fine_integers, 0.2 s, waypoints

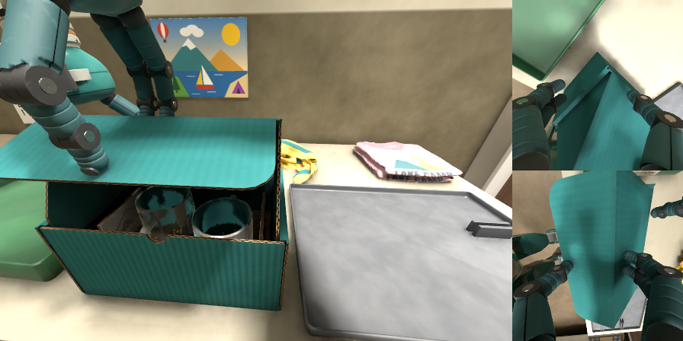R 360 140 226, 5 2 -100, 100 1 5, 72, tips 0 -45 145, 12 44 146, -12 45 146. L 446 250 149, 0 -18 -98, 65 -75 14, 90, tips 0 53 146, 12 -54 147, -12 -54 147. Base. Head 6 29. Camera 198 9 279, 87 9 -48, 10 -100 0
36028,14046,22574,21857,22184,743,7234,0,-4502,14547,1152,4428,14635,-1151,4456,14640,44636,25021,14875,27877,10347,-866,8964,0,5252,14564,1152,-5430,14689,-1151,-5414,14663,0,0,0,977,4977

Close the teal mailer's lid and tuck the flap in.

36156,14050,22175,21684,22016,962,6448,0,-3902,14547,1152,3928,14635,-1151,3956,14640,46948,24125,11563,29048,9198,-317,9246,0,5464,14558,1151,-5412,14681,-1151,-5448,14660,1,1,-1,975,4972
